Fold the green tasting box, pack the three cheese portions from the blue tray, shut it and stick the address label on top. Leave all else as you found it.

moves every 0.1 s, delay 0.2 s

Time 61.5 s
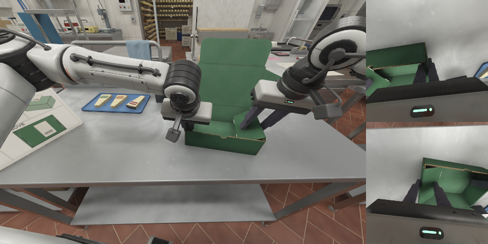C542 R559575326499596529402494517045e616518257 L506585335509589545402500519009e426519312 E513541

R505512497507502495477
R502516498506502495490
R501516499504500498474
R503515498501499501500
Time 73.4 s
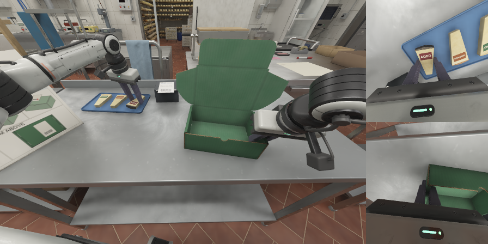C542 R562584320508589545402499519010e622521251 L442585387508598519407500536044e404531307 E513541

R500496500500500500526 L508446490
R500477500 L521454474500499500500
R500458501 L533471459499498500500
R504451502499502500500 L538483451499497500500
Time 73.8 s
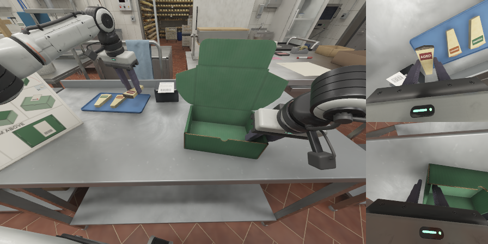C542 R562582319508589545402499519036e622521251 L445568383508598520407500536044e406524306 E513541

R508455503498506501500e494479497 L541490448500497500500e493491494
R511467503496517505500 L542495447500497500500e497491496
R512478503493528509500 L542497447499498500500e504492500
R514486504492532511500 L543499447498498500500e510492503
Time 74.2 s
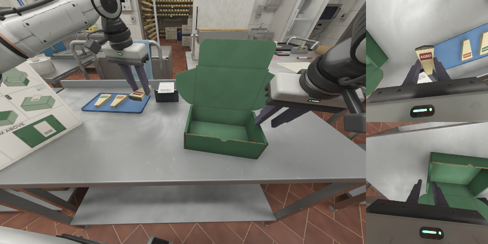C542 R564562321509590543403498526036e620513249 L461562362506598521405499532044e402520303 E513541

R516487504493533511500 L545498449499497499500e516490505
R518488503493533510500 L550499456499497499500e527488509
R518488504492533510500 L557500465499498499500e540487513
R519489505492533511500 L563502478499498500500e552488514
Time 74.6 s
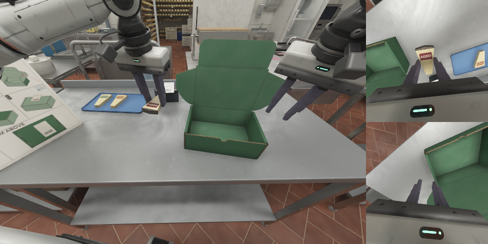C542 R571555322511596527428489568036e616509252 L480560340506598521404499528044e406516304 E513541

R519489505493533511500 L566503488499497500500e559490512
R517489505493533511500 L567504493e562493508
R516489506493533510500 L567504494500498499500e563496503
R515491507493531510500 L567503495500497499500e564499497
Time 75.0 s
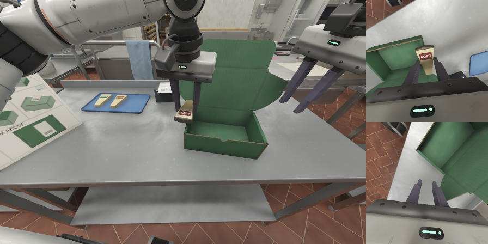C542 R580550324502600509479491597036e612507255 L511561331504598520403499524044e435510310 E513541

R514492511494528509500 L567503496500497499500e565501491
R514494524496518505500 L565503496e563502485
R514495537 L560503497501498499500e560503480
R509498529 L539501499
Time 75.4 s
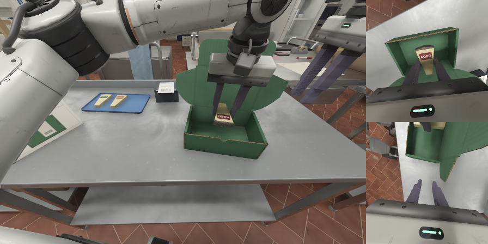C542 R585546328492600502517500599036e609506258 L536562329503598519402499520044e457509308 E513541

R504499512 L516500500
hold
R500499501
R500500501501500500500
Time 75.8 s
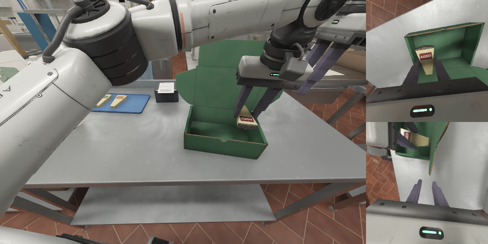C542 R589546337492600501519501598036e600506267 L550563328503598520402499519044e475510301 E513541

hold
R500500500
L500501500
L500517501
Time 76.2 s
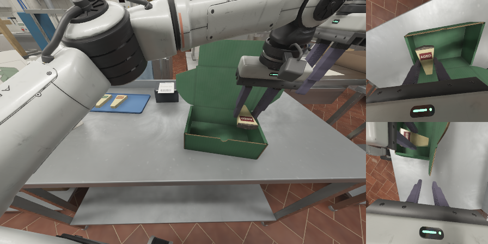C542 R589546338491600502519500598036e600506267 L550563328504598520402500519044e474510301 E513541

L500538501500499500500
L500546500
L500542500
L500531500e498511504
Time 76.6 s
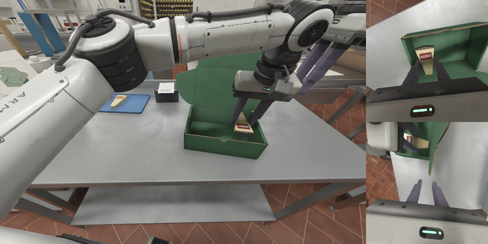C542 R589546338492600502519500598036e600506267 L550576328504598520402500518044e473517305 E513541

L500521500e499507502
L500511500
L500506500500500500510
hold
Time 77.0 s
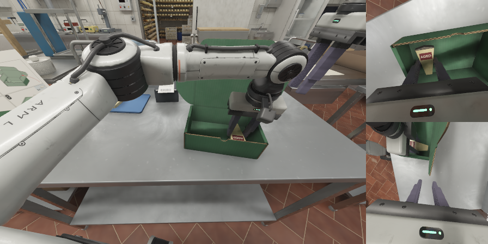C542 R589545338491600502519500598036e600506267 L550586328504598521402500518044e473521306 E513541

hold
hold
hold
hold
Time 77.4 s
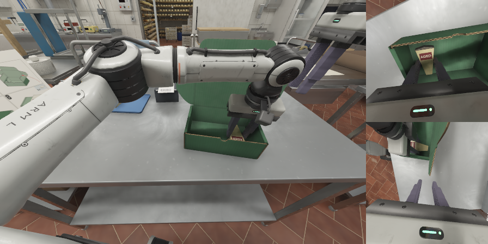C542 R589545338492600502519500598036e600506267 L550587328504598521402500518054e473521306 E513541

hold
L500488500
L500472500
L499455500
L495445500e499473491
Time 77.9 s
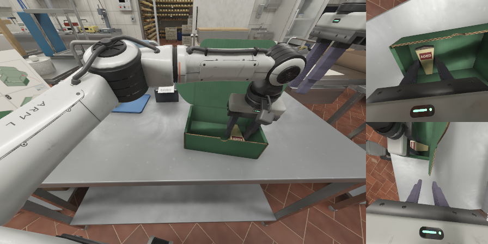C542 R589545338492600502519500598036e600506267 L550585328504598521402500518054e473520306 E513541

L478452501e481474498
L457468503501499500500e458481509
L442485505e442490514
L437495504501499500500e437496513
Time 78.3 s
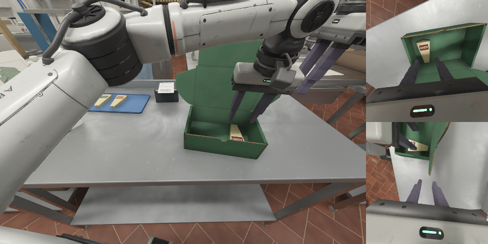C542 R589545338491600502519500598036e600506267 L543563328504598521402500518054e464509305 E513541

L435500504e436500508
L435500504501498500500
L435500504
L435500505500499501500
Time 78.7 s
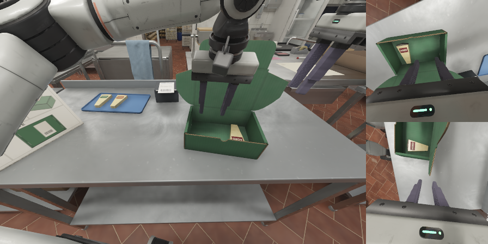C542 R589545338491600502519500598036e600506267 L520560330504597523401501517054e443508309 E513541

L436501509500499501500
L437501514501498501500e447510485
L441502524e455510484
L446502533501499501500e464513486
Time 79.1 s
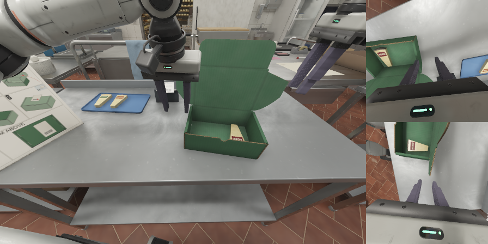C542 R589545338491600502519500598036e600506267 L492560333505597525401501515054e417511307 E513541

L449503539e472513488
L450503541501499501500e476512488
L450502541502498500500e481511490
L450502541e484510491
